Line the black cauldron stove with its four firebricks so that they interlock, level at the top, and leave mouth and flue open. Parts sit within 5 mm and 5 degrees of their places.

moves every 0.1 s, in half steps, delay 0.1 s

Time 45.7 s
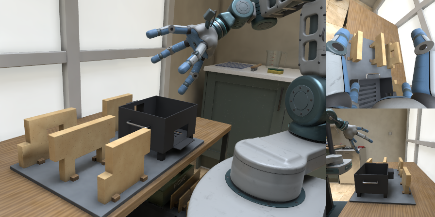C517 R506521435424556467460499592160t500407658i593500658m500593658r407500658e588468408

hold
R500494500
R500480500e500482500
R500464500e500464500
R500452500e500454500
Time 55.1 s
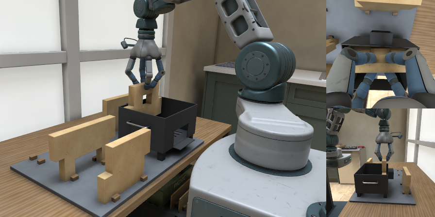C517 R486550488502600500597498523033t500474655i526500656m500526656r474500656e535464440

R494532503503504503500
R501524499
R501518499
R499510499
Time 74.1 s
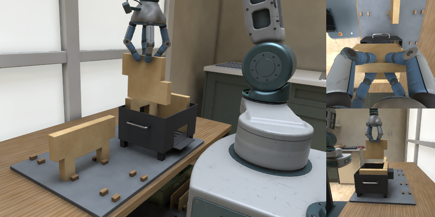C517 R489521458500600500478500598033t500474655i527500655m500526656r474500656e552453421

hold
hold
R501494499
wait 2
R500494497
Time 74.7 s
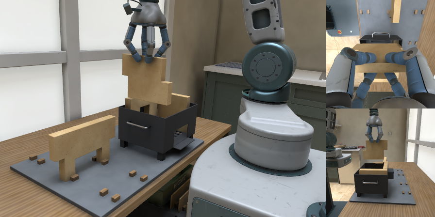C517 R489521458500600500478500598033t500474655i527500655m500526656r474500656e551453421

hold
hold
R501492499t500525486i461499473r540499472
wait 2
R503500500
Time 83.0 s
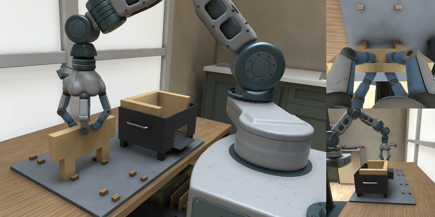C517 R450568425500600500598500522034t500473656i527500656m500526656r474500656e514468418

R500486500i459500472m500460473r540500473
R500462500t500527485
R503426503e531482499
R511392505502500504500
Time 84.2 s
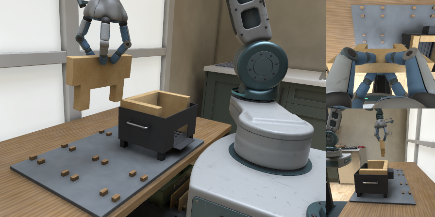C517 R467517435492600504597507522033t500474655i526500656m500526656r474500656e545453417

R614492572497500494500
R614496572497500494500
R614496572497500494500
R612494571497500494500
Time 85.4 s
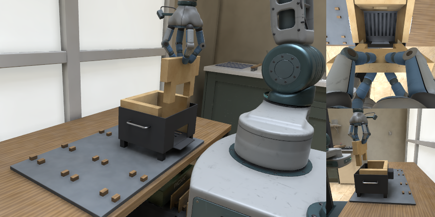C517 R518521468500600500598500522033t500474655i526500656m500526656r474500656e569452417

hold
hold
hold
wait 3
R500498497499500499500
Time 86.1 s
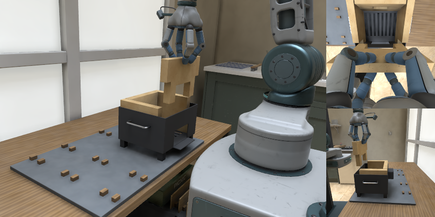C517 R518521468500600500598500522033t500474655i526500656m500526656r474500656e569452417

R500506497
R500516497500500497500
R500520500
R497522500
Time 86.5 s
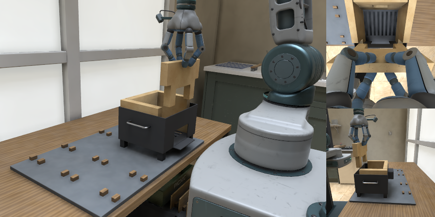C517 R518525468502600500598498522033t500474655i526500656m500526656r474500656e568452418

R496522502
R496524499
R498524496504500498500
R503526491506500497500
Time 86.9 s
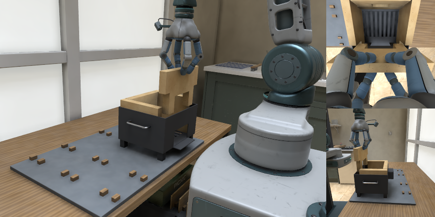C517 R517531468502600501598498522033t500474655i526500656m500526656r474500656e567453418

R504524490506500497500
R505524491504502498500t500526486i459499472m500460472r540499472
R504524496
R503522497503500500500
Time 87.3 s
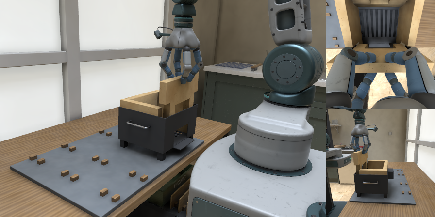C517 R518538466503600504598496521033t500474655i526500656m500526656r474500656e567453417

R501516496
R498508493
R497504492
R498506496497500500500
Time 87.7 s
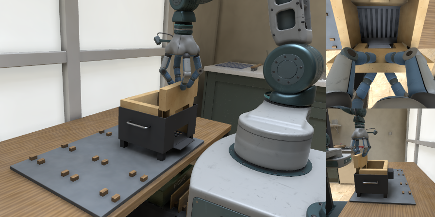C517 R518542466503600505598496522033t500474655i526500656m500526656r474500656e567453417

R501510501496500502500
R506512508493500502500
R506514511492500503500
R503520508
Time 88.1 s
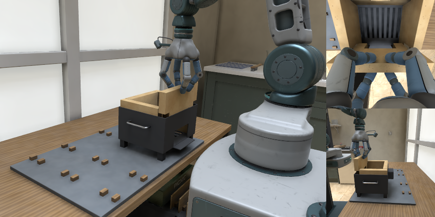C517 R518545467502600501598498522033t500474655i526500656m500526656r474500656e566454420

R502526504497500500500
R499532501
R497536500
R499534499i459499472r540499472
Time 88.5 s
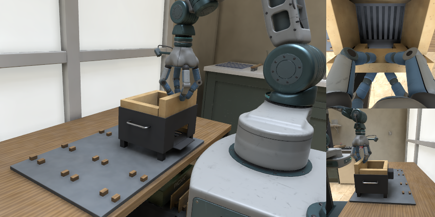C517 R518553468502600499598498522033t500474655i526500656m500526656r474500656e563455423

R500526497i459499472r540499472
R501518499i459499472r540499472
R500510500i459499472r540499472
Ri459499472r540499472
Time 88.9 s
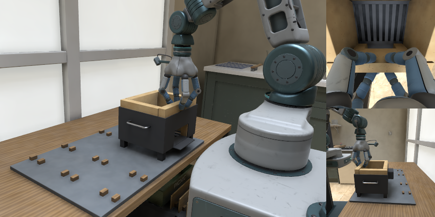C517 R518559468502600499598498522033t500474655i526500656m500526656r474500656e561456425

Ri459499472r540499472
Ri459499472r540499472
Ri459499472r540499472
Ri459499472r540499472
R501502499t500514494i477499489m500477489r523499489
R501500499t500499500i499500500m500499500r500500499
R501498499t500498500i502500500m500502500r498500500
R500498500t500496500i504500500m500504500r496500500
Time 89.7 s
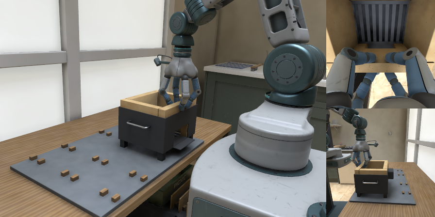C517 R518559467502600500598498522036t500472656i528500656m500527656r472500656e561456425

R500484500t500489500i511500500m500511500r489500500
R500460500t500473501i527500500m500527500r473500500
R497434500503500500500t500464501i536500500m500540499r461500499
R494412503509500505500i530500500m500531500r469500500
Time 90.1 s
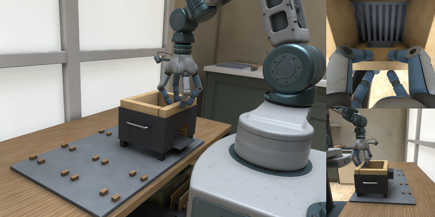C517 R518553467502600500598498522072t500454657i544500657m500544657r456500657e563454422

R486404509524500515500t500485500i518500500m500517500r483500500
R473408513546500530500r494500501
R465424516562500540500r499500501
R464438518568500542500
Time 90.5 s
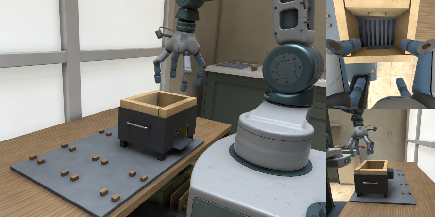C517 R513534470487596523597508523117t500432657i568500657m500568657r432500657e577451409

R467454521562500537500
R472466518549500530500e538500475
R482480510533498520500
R493490502
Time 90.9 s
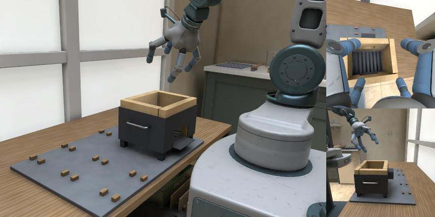C517 R506525475465574558593521528117t500432657i568500657m500568657r432500658e586451403

hold
R499502501500500500500
hold
hold
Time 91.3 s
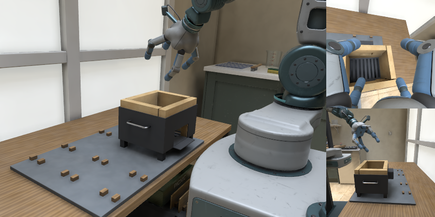C517 R506524475463571560593523530117t500432657i568500657m500568657r432500658e586451403

hold
hold
R500502500
hold
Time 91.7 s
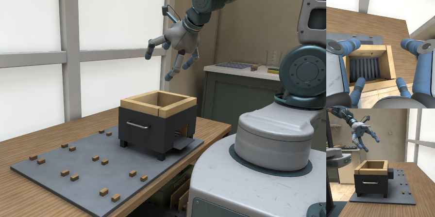C517 R506524475463571560593523530117t500432657i568500657m500568657r432500658e586451403

R500502503
hold
R500500500
hold
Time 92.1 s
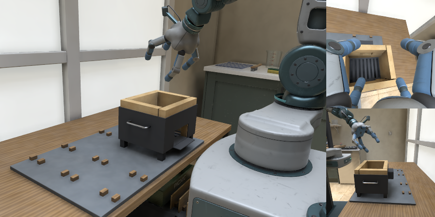C517 R506524475463571560593523530117t500432657i568500657m500568657r432500658e586451403

hold
hold
hold
hold
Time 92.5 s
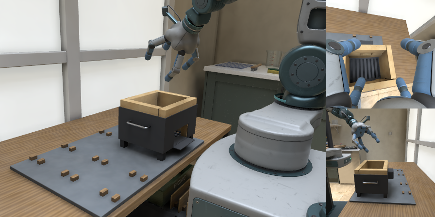C517 R506524475463571560593523530117t500432657i568500657m500568657r432500658e586451403

hold
hold
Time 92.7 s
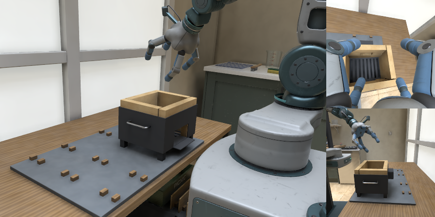C517 R506524475463571560593523530117t500432657i568500657m500568657r432500658e586451403

hold
hold
hold
hold
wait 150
done
